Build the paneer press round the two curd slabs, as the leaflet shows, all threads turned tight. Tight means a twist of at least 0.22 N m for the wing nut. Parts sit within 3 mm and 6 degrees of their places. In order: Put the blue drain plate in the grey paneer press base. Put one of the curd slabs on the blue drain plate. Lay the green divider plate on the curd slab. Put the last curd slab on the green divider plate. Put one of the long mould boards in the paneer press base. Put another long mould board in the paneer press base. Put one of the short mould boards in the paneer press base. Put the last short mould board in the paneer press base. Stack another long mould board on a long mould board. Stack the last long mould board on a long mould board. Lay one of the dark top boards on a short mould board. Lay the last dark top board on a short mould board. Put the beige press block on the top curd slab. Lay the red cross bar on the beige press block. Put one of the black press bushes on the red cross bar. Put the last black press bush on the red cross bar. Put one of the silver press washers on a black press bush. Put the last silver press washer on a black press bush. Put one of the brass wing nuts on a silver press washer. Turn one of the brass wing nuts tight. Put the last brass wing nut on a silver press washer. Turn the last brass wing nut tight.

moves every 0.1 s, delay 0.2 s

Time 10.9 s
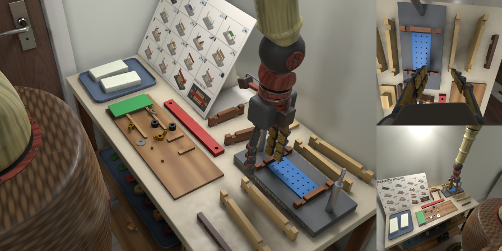C541 R534663407500600500425499434066e500495390

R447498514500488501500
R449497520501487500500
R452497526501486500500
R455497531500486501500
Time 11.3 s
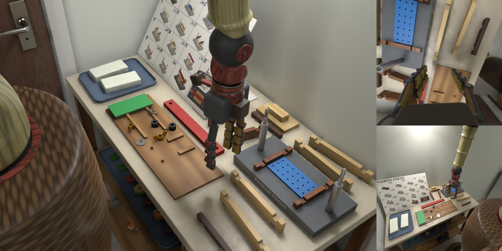C541 R510662414500600500439500420066e490491398

R460497537500485501500
R464498541500484501500
R468497544501484501500
R471497546501484501500
